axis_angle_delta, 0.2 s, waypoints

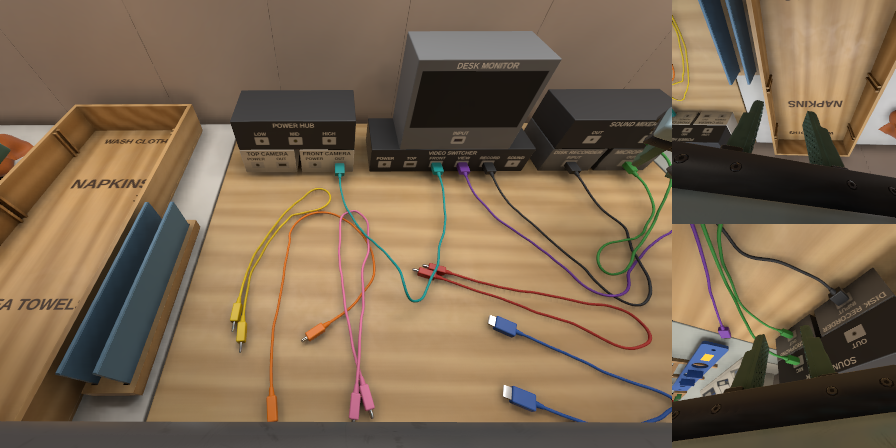R 578 -534 108, 40 -31 -87, 61 80 0, 37. L 461 389 236, 26 -7 -96, 26 97 0, 45. Base. Head 0 53. Camera 211 0 429, 60 0 -80, 0 -100 0

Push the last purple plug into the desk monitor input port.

right position: -0.3 -6.6 -0.1; rotation: 0.00 0.00 -1.00 7.5
left position: 0.0 0.0 0.0
base: 0.0 0.0 0.0
head: 0.0 -0.1
